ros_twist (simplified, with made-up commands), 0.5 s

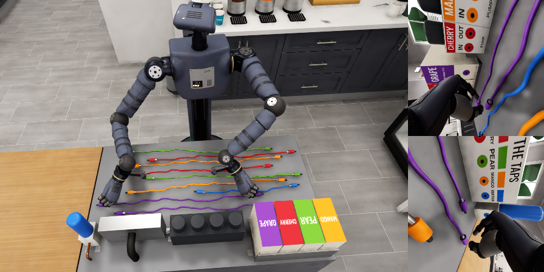R 578 -527 908, -6 -70 -71, 100 -8 0, 6, tips 15 32 124, 15 61 125, 6 44 74, -10 40 66, -21 39 59. L 639 162 909, 6 70 -71, -100 8 0, 6, tips 15 -32 124, 15 -62 126, 6 -44 74, -10 -40 66, -21 -39 60. Base. Camera 1160 -130 2052, -61 8 -79, 15 99 -2

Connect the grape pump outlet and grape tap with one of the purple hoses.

right_twist: {linear: {x: -0.001, y: -0.003, z: -0.059}, angular: {x: 0.00, y: 0.00, z: 0.00}}
right_gripper: {position: 0.006}
right_thumb: {thumb_x: 0.000, thumb_y: 0.000, thumb_z: 0.000}
right_index: {index_x: 0.000, index_y: 0.000, index_z: 0.000}
right_middle: {middle_x: 0.000, middle_y: 0.000, middle_z: 0.000}
right_ring: {ring_x: 0.000, ring_y: 0.000, ring_z: 0.000}
right_little: {little_x: 0.000, little_y: 0.000, little_z: 0.000}
left_twist: {linear: {x: 0.005, y: -0.001, z: -0.060}, angular: {x: 0.00, y: 0.00, z: -0.01}}
left_gripper: {position: 0.007}
left_thumb: {thumb_x: 0.000, thumb_y: 0.000, thumb_z: 0.000}
left_index: {index_x: 0.000, index_y: 0.000, index_z: 0.000}
left_middle: {middle_x: 0.000, middle_y: 0.000, middle_z: 0.000}
left_ring: {ring_x: 0.000, ring_y: 0.000, ring_z: 0.000}
left_little: {little_x: 0.000, little_y: 0.000, little_z: 0.000}
cmd_vel: {linear: {x: 0.000, y: 0.000}, angular: {z: 0.000}}
